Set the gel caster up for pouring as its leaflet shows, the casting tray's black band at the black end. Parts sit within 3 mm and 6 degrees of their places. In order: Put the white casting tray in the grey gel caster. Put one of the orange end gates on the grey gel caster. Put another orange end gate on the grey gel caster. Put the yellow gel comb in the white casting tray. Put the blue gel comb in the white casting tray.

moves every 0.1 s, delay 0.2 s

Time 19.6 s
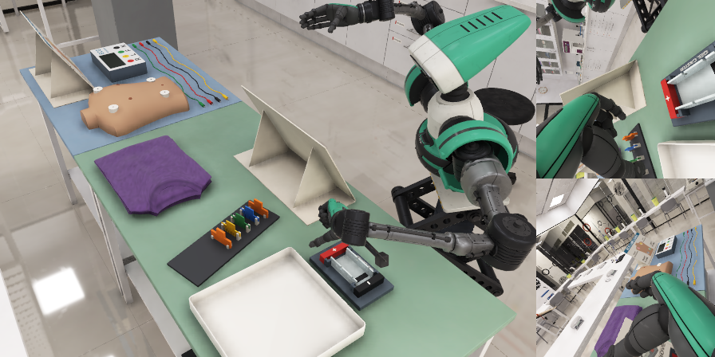C539 R537638606426524437435498576096t515488623i521606624m504606625r487607622l472604602e644659674 L526712459444578526459501409047t515495624i515411626m506456574r490459566l479461560e620688424

L471494506499485501500
L482497503499490501500
hold
L498499500500499501500
L500500500
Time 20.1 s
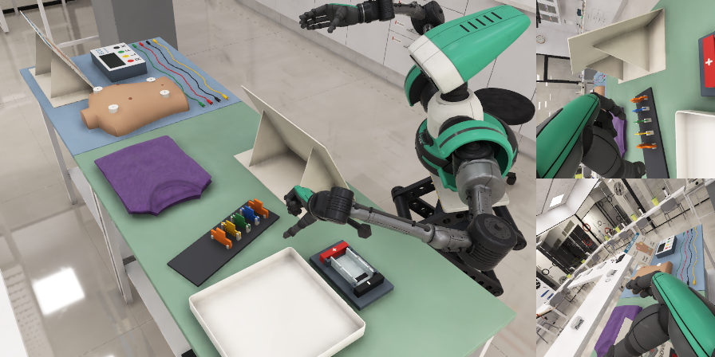C539 R537638606426524437435498576096t515488623i521606624m504606625r487607622l472604602e644659674 L511708462439579509485500401047t515495624i515411626m506456574r490459566l479461560e613689426

hold
hold
hold
L501501500
hold
hold
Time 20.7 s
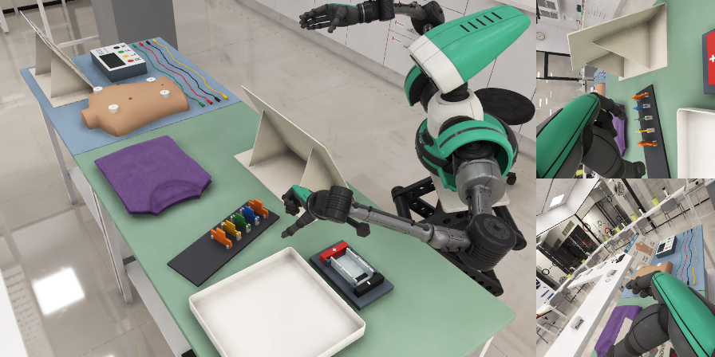C539 R537638606426524437435498576096t515488623i521606624m504606625r487607622l472604602e644659674 L511709462439578509485500401047t515495624i515411626m506456574r490459566l479461560e613689426

hold
B501496502
B505487507
B509474516
B514461524
B518451530
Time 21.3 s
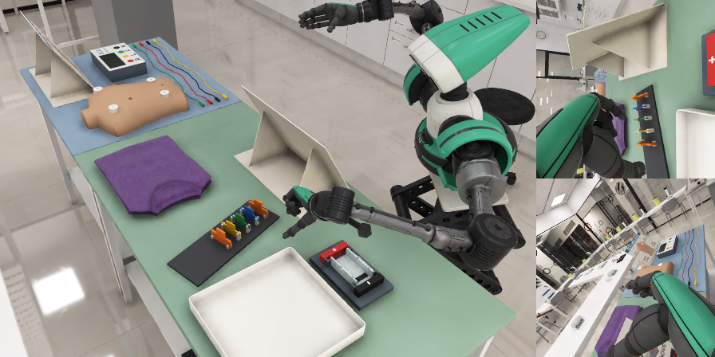C539 R534638608427524436433497574096t515488623i521606624m504606625r487607622l472604602e640659679 L512709463438578509487501401047t515495624i515411626m506456574r490459566l479461560e614689430

B521444534
B522441536
B522442536
B521447533
L500500498 B517454528
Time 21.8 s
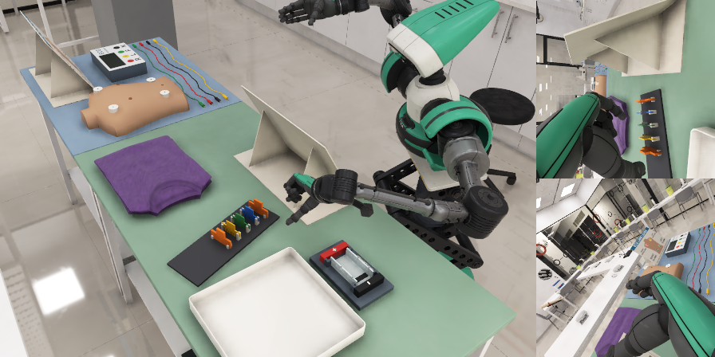C539 R518638623435524427425498566096t515488623i521606624m504606625r487607622l472604602e615659704 L513709476438578501499500400047t515495624i515411626m506456574r490459566l479461560e619689454

B513465521
B507479513
hold
hold
hold
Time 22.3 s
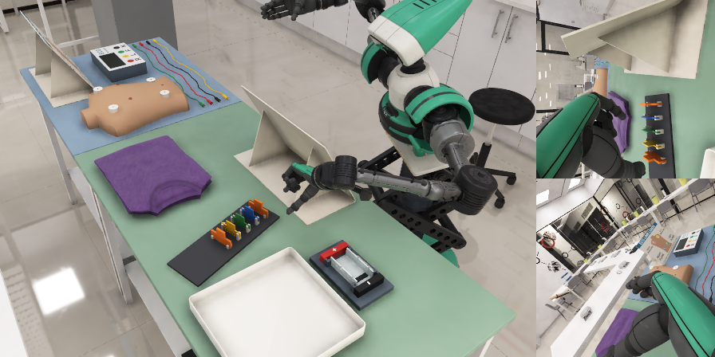C539 R508639630441524423421498561096t515488623i521606624m504606625r487607622l472604602e600659717 L512709483438578496505500400047t515495624i515411626m506456574r490459566l479461560e621689468

hold
hold
hold
hold
hold
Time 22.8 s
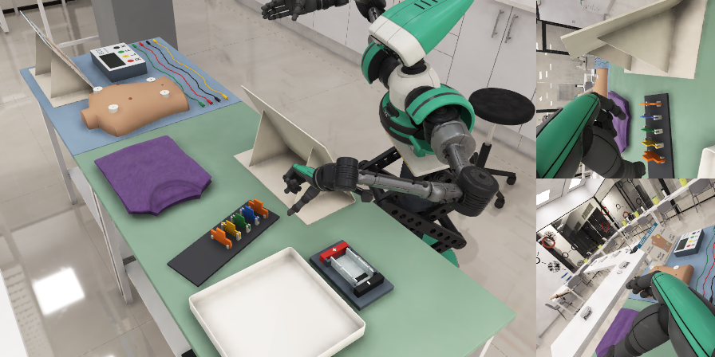C539 R509639629440524423421498561096t515488623i521606624m504606625r487607622l472604602e600659717 L513709483438578497505500400047t515495624i515411626m506456574r490459566l479461560e621689468

hold
hold
L488500502500495500500t500498500
L475502503500489500500t500495500i500505500
L460506504500482500500i500509500
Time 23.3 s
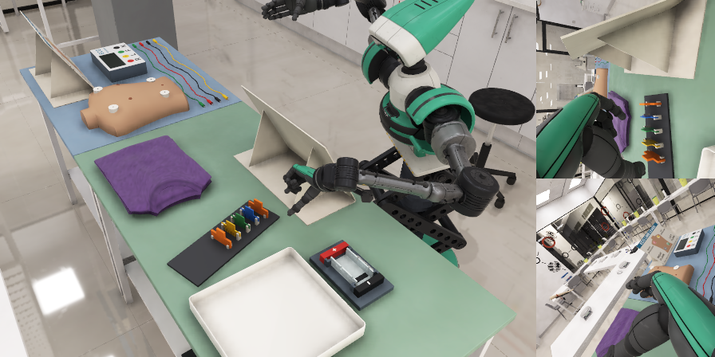C539 R509638629440524423421498561096t515488623i521606624m504606625r487607622l472604602e600659717 L512709482438578495508500400047t515495624i515411626m506456574r490459566l479461560e620690467

L451509504500477500500t500496500i500503500
L445513506499474500500t500496500i500503500
L445517506499473501500t500501500i500499499
L447520506499473501500t500496500i500506499r500500499l500500499
L450523505499473501500t500499500i500501500l500499500e463502514
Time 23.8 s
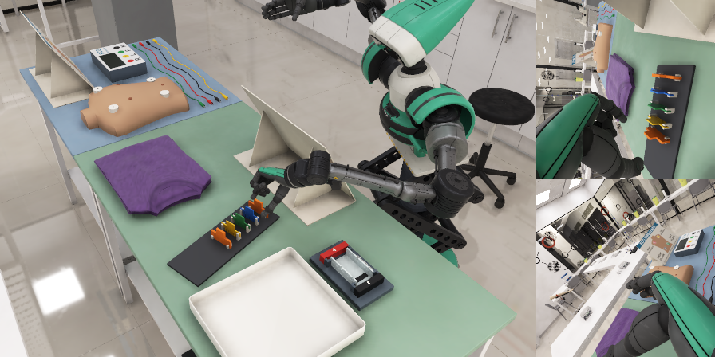C539 R509638629440524423421498561096t515488623i521606624m504606625r487607622l472604602e600659717 L487715484445579472545500411037t515489624i515418626m506456574r490459566l479461560e603693471

L454526505499474501500t500495500i500505500e462503517
L461527504499478502500t501488499i501512499m500500497r500500498l500500498e467505517
L476525503499486502500t500499500i500499500m500500501r500500501l500501500
L490521502499493501500t500503500m500500501r500500501
L499513500l500500501
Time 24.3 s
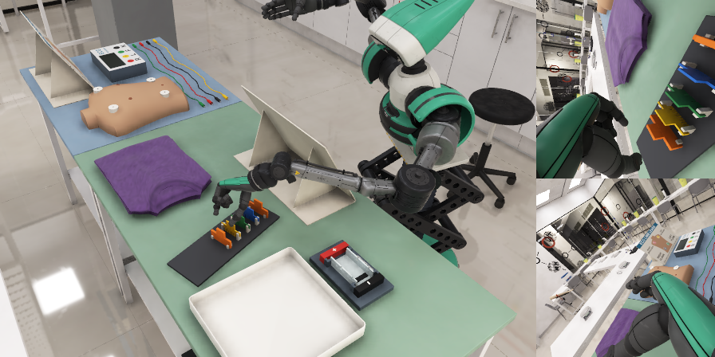C539 R509639629440524423421498561096t515488623i521606624m504606625r487607622l472604602e600659717 L467727485460578453576500435024t515481624i516427625m506456573r490460565l479461559e586696478

Li500498500
L500500500
hold
Lt500496500i500503500
L500505500500500501500t500494500i500505500
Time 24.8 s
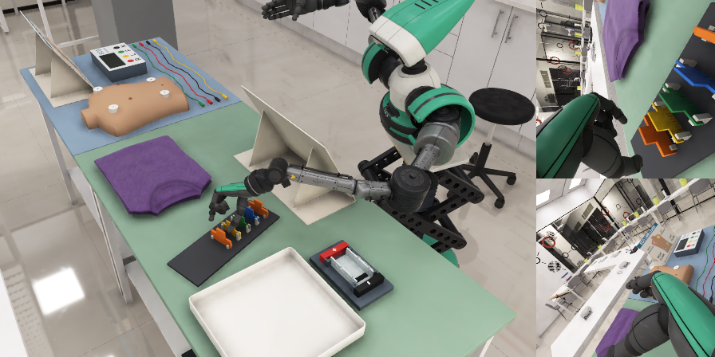C539 R509638629440524423421498561096t515488623i521606624m504606625r487607622l472604602e600659717 L467731485460578452577500436034t515487624i515420625m506456574r490460566l478461560e586697479

L500511500500501501500i500505500
L500515500t500496500i500505500
L500515500t500496500i500505500
L500512500i500505500
L501508500t500496500i500505500
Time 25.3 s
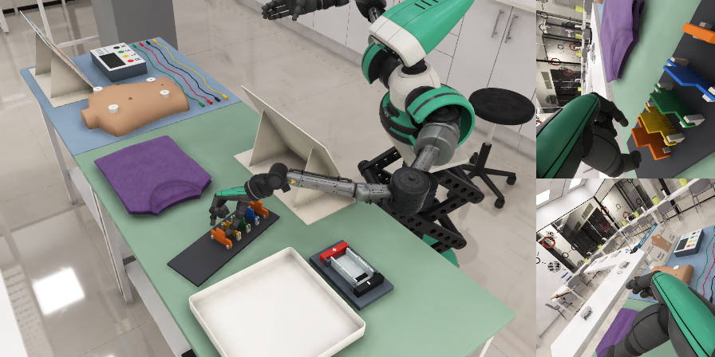C539 R509638629440524423421498561096t515488623i521606624m504606625r487607622l472604602e600659717 L466736485459578452577500436023t515480624i515427625m506456574r490460566l478461560e586699479

L501504500t500496500i500505500
Lt500496500i500505500
L500500500t500496500i500505500
Lt499500500i500501500
Lt500496499i500505499m500500499r500500499
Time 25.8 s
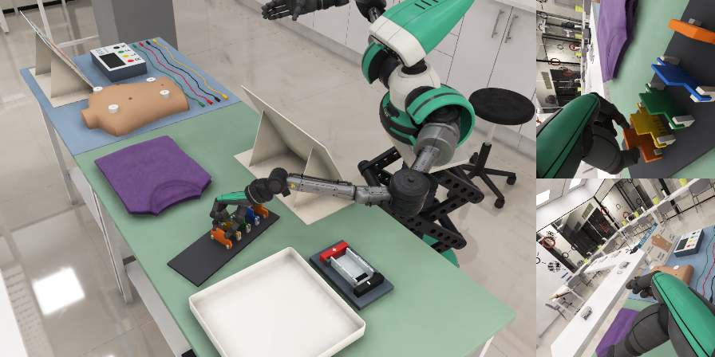C539 R509638629440524423421498561096t515488623i521606624m504606625r487607622l472604602e600659717 L467738485459578452577500436016t515475625i515433626m506456574r490460566l478461560e586700479

Lt501491498i501509498m500500497r500500497l501500498
Lt501488497i501511497
Lm500500497r500500497l501499497
Lt501488498i501512497m500500497r500500497
Lm500500497l501500498
Li502512497m500500497r500500497l500500498
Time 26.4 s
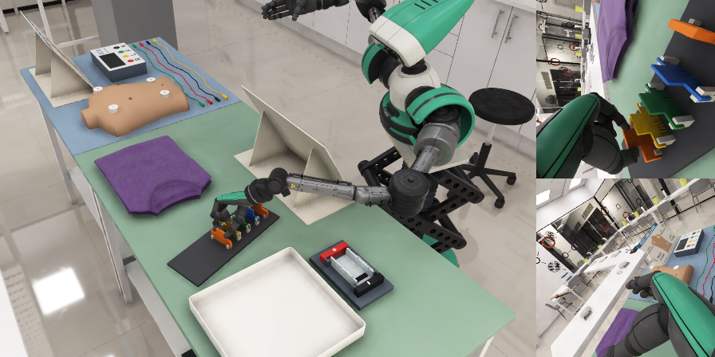C539 R509638629440524423421498561096t515488623i521606624m504606625r487607622l472604602e600659717 L467738485459578452577500436014t515474624i515434625m506456570r490459562l479460556e586700479

hold
Lt501488497m500500497r500500497l500500498
L500499499
Lm500500497r499499498l500499498
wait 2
L501489500m500499498r500499499l500499499
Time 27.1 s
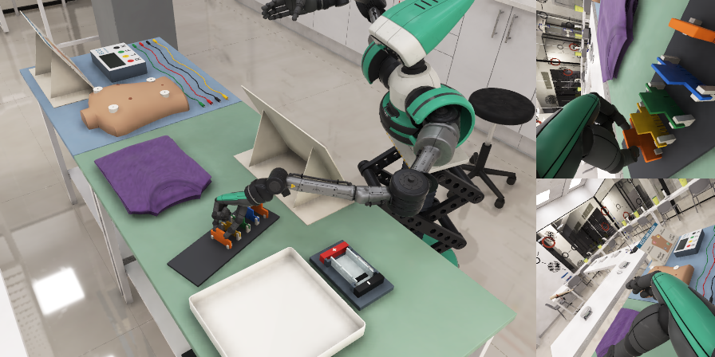C539 R509638629440524423421498561096t515488623i521606624m504606625r487607622l472604602e600659717 L467738485459578452577500436014t515474624i515434626m506456565r490459558l479460553e586700479

L501478500
L501467500
L501462500r500499499
L502454499500497500500
L505447499500493500500e498480500
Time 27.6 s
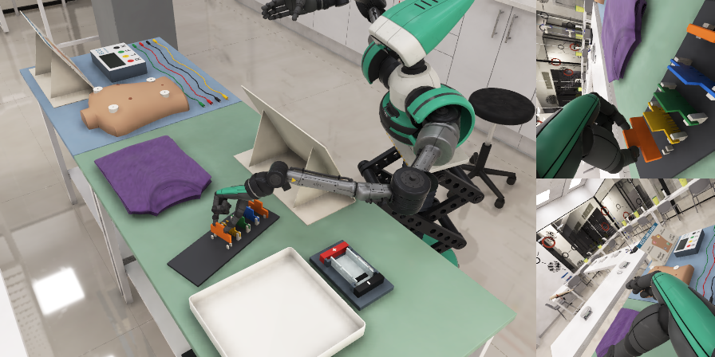C539 R509638629440524423421498561096t515488623i521606624m504606625r487607622l472604602e600659717 L467729485459578452577500436014t515474624i515434626m506455562r490458557l478458552e586696479

L510444497500489500500
L514443495500488500500
L519445493500487500500
L522447491500487499500
L527450489500487499500
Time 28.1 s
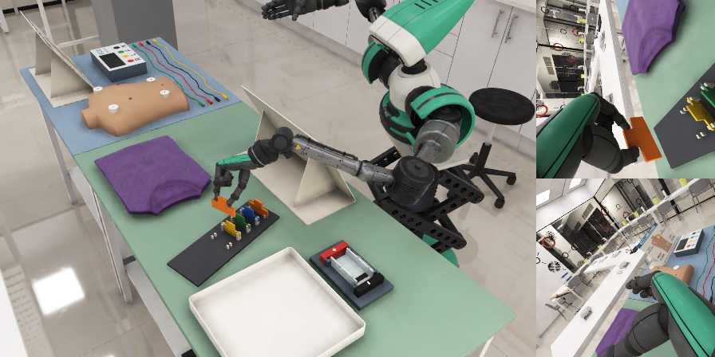C539 R509638629440524423421498561096t515488623i521606624m504606625r487607622l472604602e600659717 L472702483466578447585501448014t515474624i515434626m506455562r490458556l478458551e586687478

L531453488500487500500e510481496
L536457485500487500500
L540461483500487499500
L543467482500486499500
L546473480500486499500
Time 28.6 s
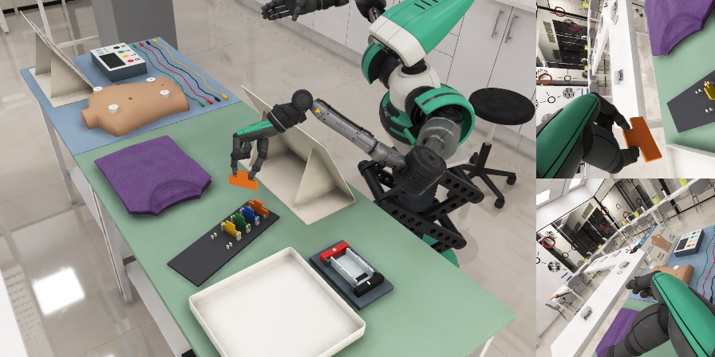C539 R509638629440524423421498561096t515488623i521606624m504606625r487607622l472604602e600659717 L488678476479578441595501469014t515474624i515434626m506455562r490458556l478458551e591679476

L549481479500486499500
L551488478500486499500
L552496478500485499500
L552504477500485499500
L551513478500485499500
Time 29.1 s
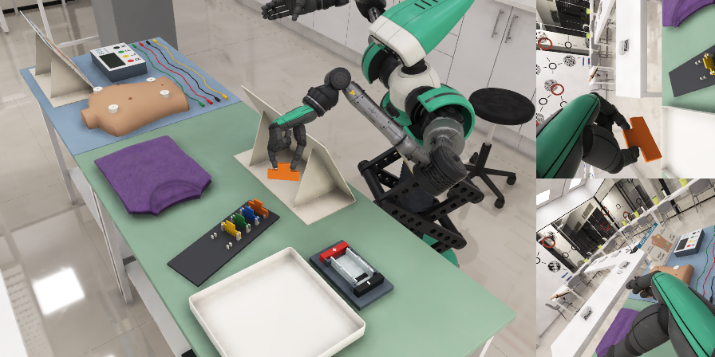C539 R509638629440524423421498561096t515488623i521606624m504606625r487607622l472604602e600659717 L513667466495578438600501493014t515474624i515434626m506455562r490458556l478458551e605678471

L549520478500486499500
L546527480500486499500
L543534481500486499500
L538540483500486499500
L534544484500487499500
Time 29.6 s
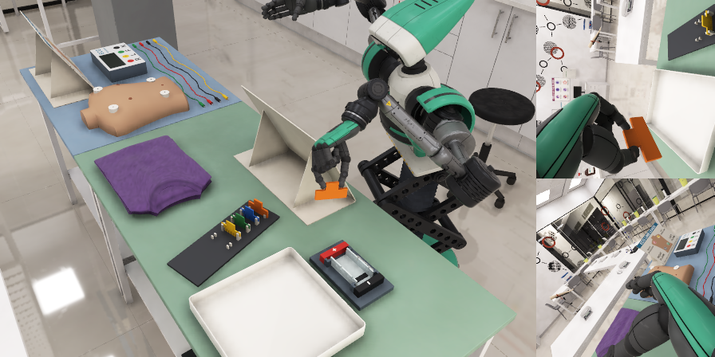C539 R509638629440524423421498561096t515488623i521606624m504606625r487607622l472604602e600659717 L538676455511578438598501518014t515474624i515434626m506455562r490458556l478458551e627684468

L529547487500487499500e536509505
L526550489501487499500e530509506
L520553491501487500500
L516554492500487500500
L511554495500489499500
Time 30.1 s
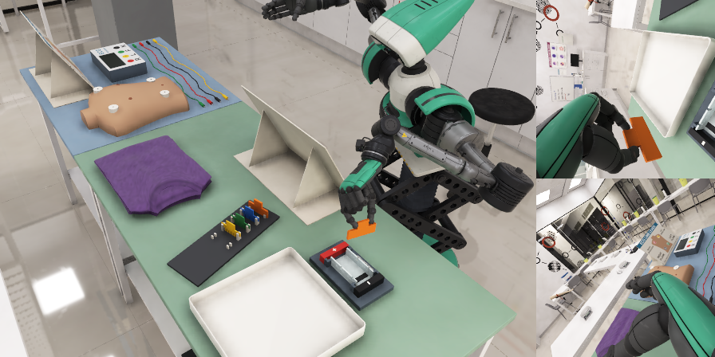C539 R509638629440524423421498561096t515488623i521606624m504606625r487607622l472604602e600659717 L555700447526578442591500541014t515474624i515434626m506455562r490458556l478458551e645688470

L507550496500491500500
L503539498500494500500
L502527499500497500500
L501513500
hold
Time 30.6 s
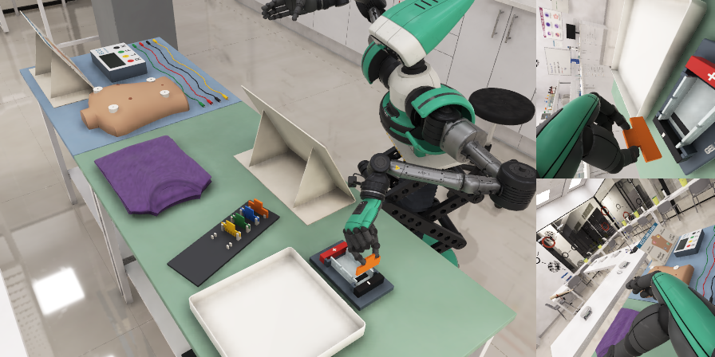C539 R509638629440524423421498561096t515488623i521606624m504606625r487607622l472604602e600659717 L559724445535577447584500555014t515474624i515434626m506455562r490458556l478458551e647688471

hold
hold
L500502501500499501500
L500504501
L500505501
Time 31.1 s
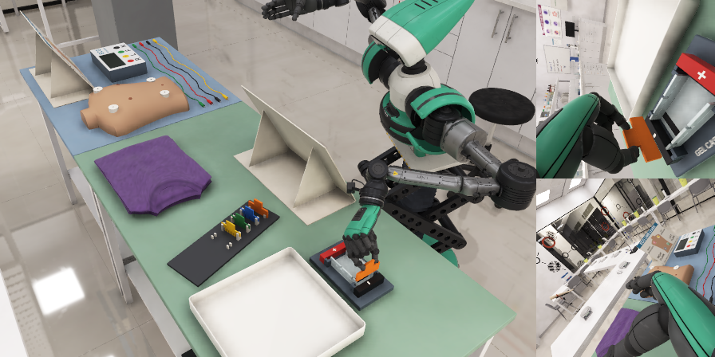C539 R509638629440524423421498561096t515488623i521606624m504606625r487607622l472604602e600659717 L559727445535578447583501555014t515474624i515434626m506455562r490458556l478458551e647688471

L500505500
L500505500
L500505500
L500505500
L500506500
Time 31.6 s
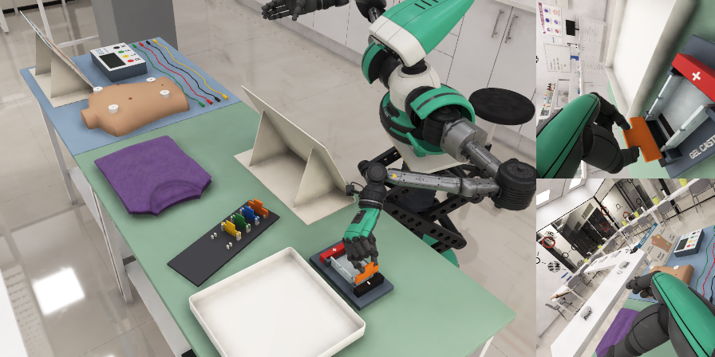C539 R509638629440524423421498561096t515488623i521606624m504606625r487607622l472604602e600659717 L559730445535578447583501556014t515474624i515434626m506455562r490458556l478458551e647688471

L500505500
L500505501
L500505500
L500505500
L501505500
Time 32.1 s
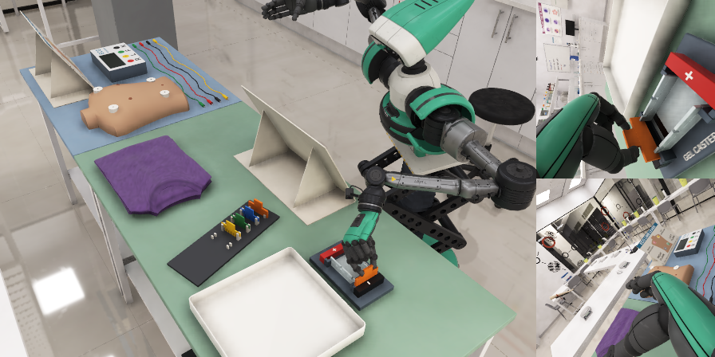C539 R509638629440524423421498561096t515488623i521606624m504606625r487607622l472604602e600659717 L559732446534578447583501556014t515474624i515434626m506455562r490458556l478458551e647688471

L501505500
L500506500
L500505500
hold
hold
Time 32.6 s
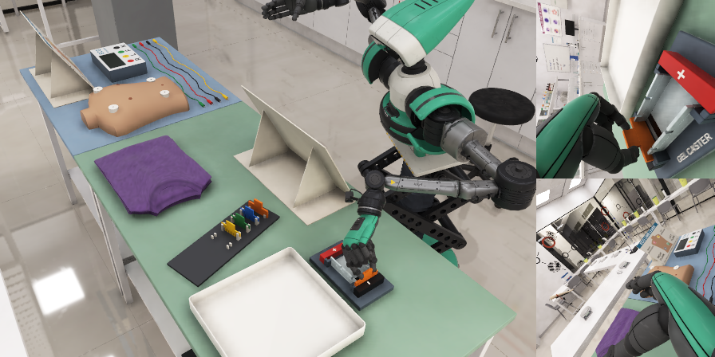C539 R509638629440524423421498561096t515488623i521606624m504606625r487607622l472604602e600659717 L559735445535578447583501556014t515474624i515434626m506455562r490458556l478458551e647688471

L500500501
hold
L500500500t501491498i501509498
Lt500497499i500503499
L500499500t500501500i500499500
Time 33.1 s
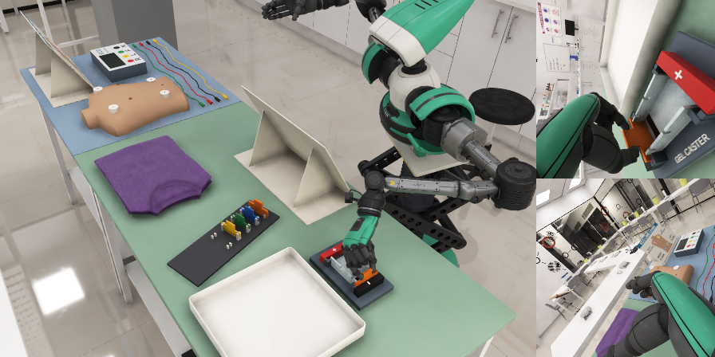C539 R509638629440524423421498561096t515488623i521606624m504606625r487607622l472604602e600659717 L559736446534578447583501556016t515475624i515433626m506455562r490458556l478458551e647688471

Lt500501500i500499500
Lt500502500i500498500
Lt500502500i500498500
Lt500505500i500494500m500500502r500501501l500501501
Lt500510500i500490500m500501506r500503503l500502504
Li500490500m500502507r500502506l500501503
Lm500501507l501502504
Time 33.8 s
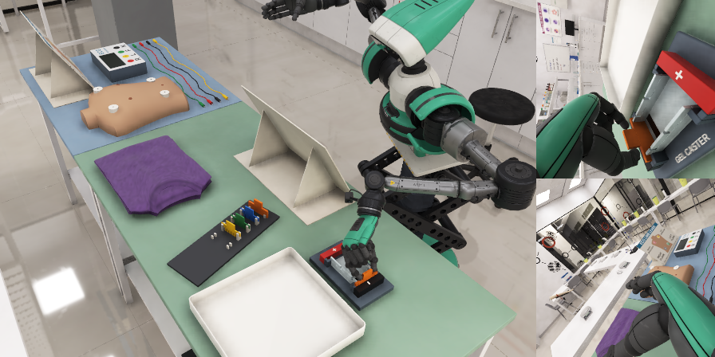C539 R509638629440524423421498561096t515488623i521606624m504606625r487607622l472604602e600659717 L559735446534578447583501556025t515481625i515426626m506456565r490459557l478460553e647688471

Lm500500506r500500503l501502503
Lr500500502l501501503
Lr500500502
L500499500m500500501r500500502
L500497500r500500502l500500501
L500488500r500500502l500500501e502505500
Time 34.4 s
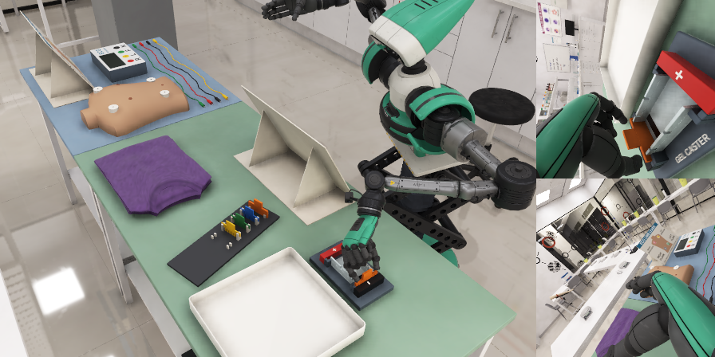C539 R509638629440524423421498561096t515488623i521606624m504606625r487607622l472604602e600659717 L559735446534578447583501556034t515487624i515420626m506457574r490460564l479461558e647688471

L500477501501500500500l500500501e501503501
L495465505504504500500e500501500
L490460510508508499500e496500499
L482454517511512500500e490500496
L478459523514515499500e481501494
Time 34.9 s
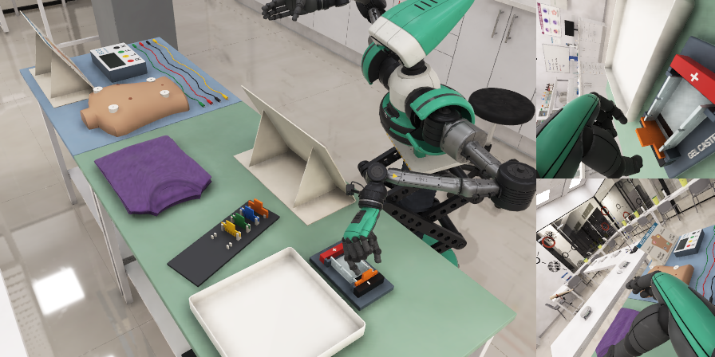C539 R509638629440524423421498561096t515488623i521606624m504606625r487607622l472604602e600659716 L558725447533580449585499553034t515487624i515420626m506457574r490460566l479461559e647688471

L473461527515517499500
L470468530515516499500
L467471532515516499500
L465475533515515499500
L465481535515515500500
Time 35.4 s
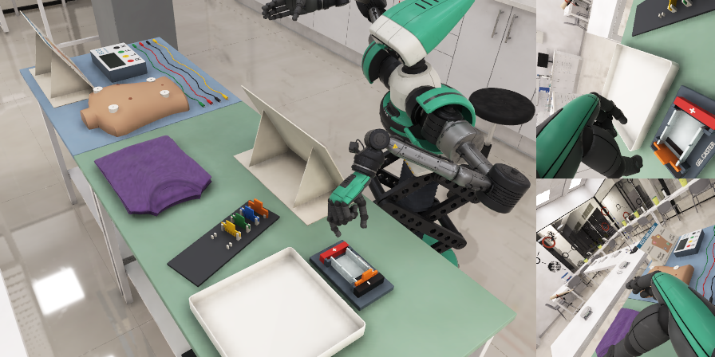C539 R509638629440524423421498561096t515488623i521606624m504606625r487607622l472604602e600659717 L545706461522590463596487527034t515487624i515420626m506457574r490460566l479461559e633687468

L464487536515515500500
L463492536514515500500
L462498536514515500500
L462504536515515500500
L463509536515515500500
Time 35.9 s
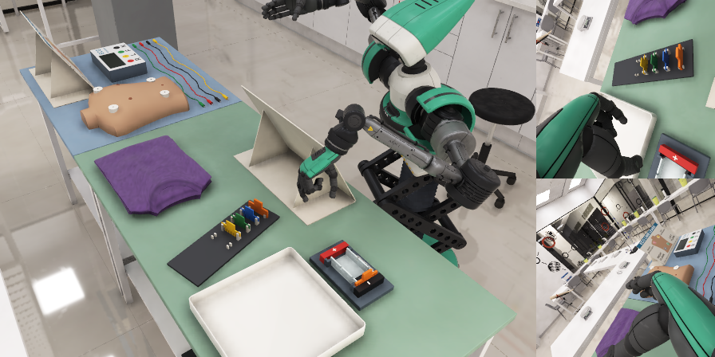C539 R509638629440524423421498561096t515488623i521606624m504606625r487607622l472604602e600659717 L526699480516597482598483496034t515487624i515420626m506457574r490460566l479461559e614683468

L464515535514515500500
L465520533514515500500
L466526531515515500500
L467530530515515500500
L469535527515515500500e471512513
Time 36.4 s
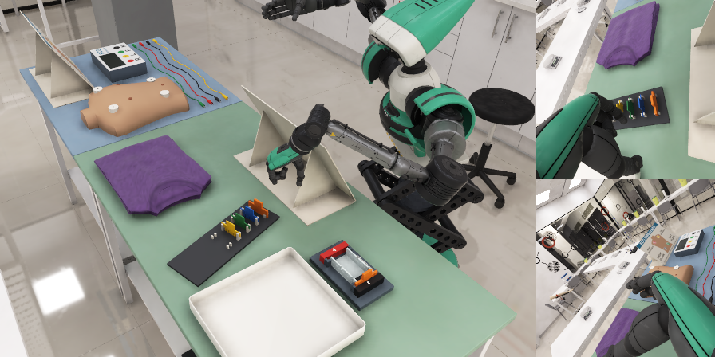C539 R509638629440524423421498561096t515488623i521606624m504606625r487607622l472604602e600659717 L507705499516599503593486465034t515487624i515420626m506457574r490460566l479461559e597685473

L472538525514515500500
L477540520513514500500
L482539516512512500500
L489532509508507500500
L496523503503503501500
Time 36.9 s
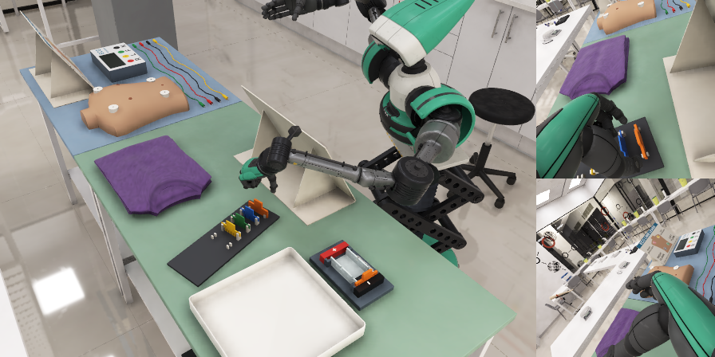C539 R509638629440524423421498561096t515488623i521606624m504606625r487607622l472604602e600659717 L493724512521595523580497440034t515487624i515420626m506457574r490460566l479461559e582693481

L500511500
hold
L500500500500500500500
hold
L500500500
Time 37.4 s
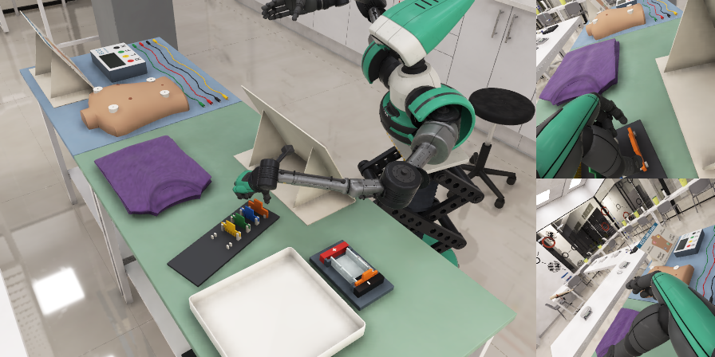C539 R509638629440524423421498561096t515488623i521606624m504606625r487607622l472604602e600659717 L491732514521594526577501436034t515487624i515420626m506457574r490460566l479461559e581696482

L500501500t500497500i500503500
L501507500t500495500i500505500
L501514501501500500500i500505500
L501516500t500496500i500506500
L500513500t500496500i500506500
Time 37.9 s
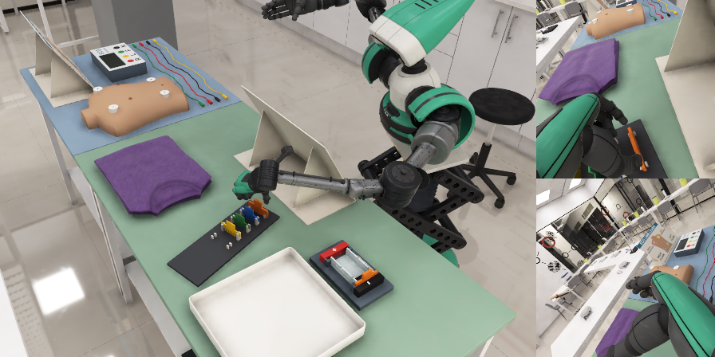C539 R509638629440524423421498561096t515488623i521606624m504606625r487607622l472604602e600659717 L491734514522594526577500436029t515484624i515423626m506457574r490460566l479461559e581697482

L500508500t500496500i500506500
Lt500496500i500507500
Lt500495500i500507500
Lt500495500i500507500
Lt500495500
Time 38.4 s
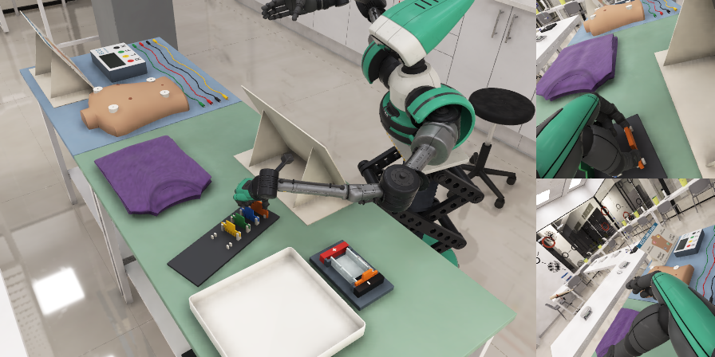C539 R509638629440524423421498561096t515488623i521606624m504606625r487607622l472604602e600659717 L491739514522594527577501436019t515478625i515432626m506457574r490460566l479461559e581699482

Li501506498
Lt501492498i502510497m500500498r500499498l500499498
Lt501488497i502513496m500500497r500500497l501500497
Lm500500497r500500497l501499497
Lt501486497i502513496m500500497r500500497l501499497
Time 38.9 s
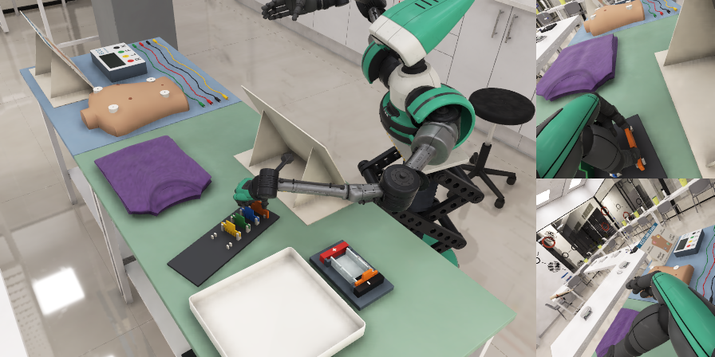C539 R509638629440524423421498561096t515488623i521606624m504606625r487607622l472604602e600659717 L491738514522594527577501436015t515476625i516436626m506457573r490460565l478461558e581699482

Lt501487497m500500497r500500497
Lm500500497r500500497l500500498
L500498500m500500497r500500497l500500498
L500489500
L500478500m500500497r500499497l500499498e498489499
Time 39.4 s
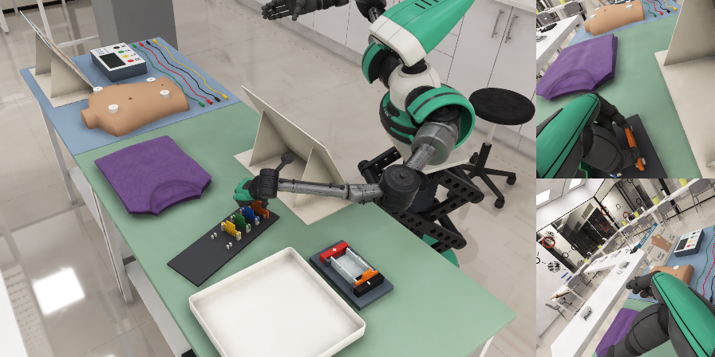C539 R509638629440524423421498561096t515488623i521606624m504606625r487607622l472604602e600659717 L491739514522594527577501436015t515476625i516436626m507456568r490460560l479460554e581699482

L501467500e499484498
L503464498500498500500m500500497
L514468488500490499500m500499498r499499499l500499499
L527475476500482499500
L537484467500476500500
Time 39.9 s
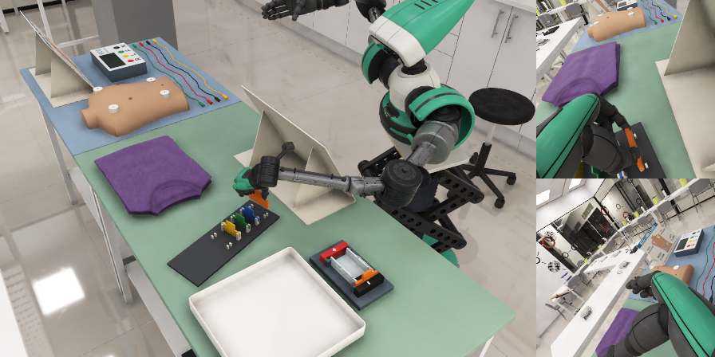C539 R509638629440524423421498561096t515488623i521606624m504606625r487607622l472604602e600659717 L492725514521594528578501438015t515476625i516436626m507456564r490459557l479459552e584693480

L541489466500474500500m500499499r500498499
L541494466500474500500
L540496466500474500500
L540497466500473500500
L541498466500473499500
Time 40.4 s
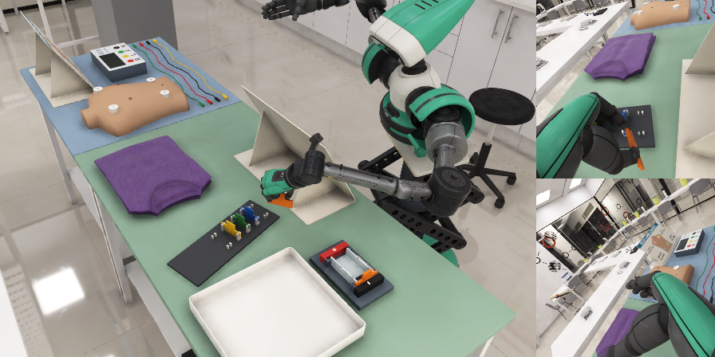C539 R509638629440524423421498561096t515488623i521606624m504606625r487607622l472604602e600659717 L510719497507594533597501476016t515476625i516436626m507455562r490457556l478458551e615690468

L541498466500474499500
L540499466500474499500
L540501466500474500500e550494512
L539504467500474500500e547495515
L537508469500475500500
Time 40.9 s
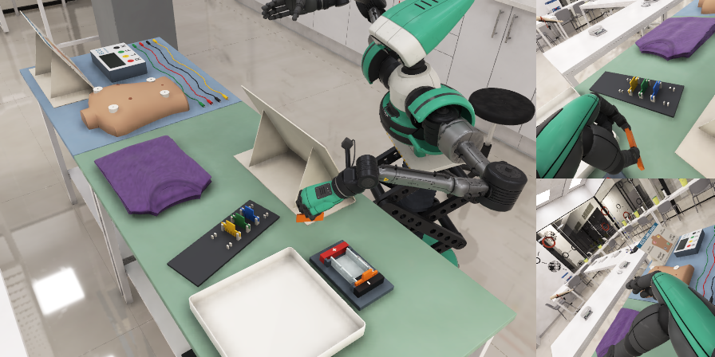C539 R509638629440524423421498561096t515488623i521606624m504606625r487607622l472604602e600659717 L530718480491594533597501524016t515476625i516436626m507455562r490457556l478458551e645685470

L533515473500478499500
L521518483500486499500
L509519492500494499500
L502513498
hold
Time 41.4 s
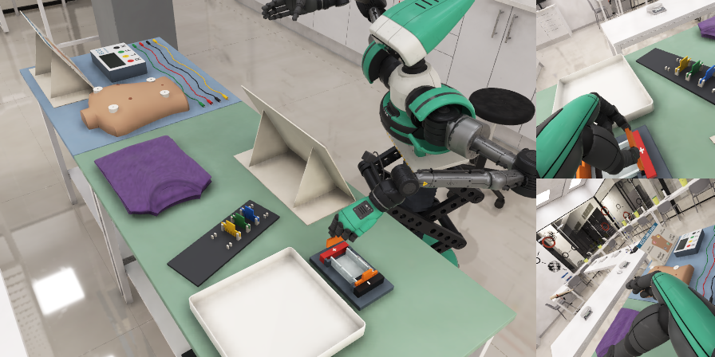C539 R509638629440524423421498561096t515488623i521606624m504606625r487607622l472604602e600659717 L545725467480594528583501556016t515476625i516436626m507455562r490457556l478458551e660682477

Lt502487497
hold
L500500500
L500501500
L499502500499499499500
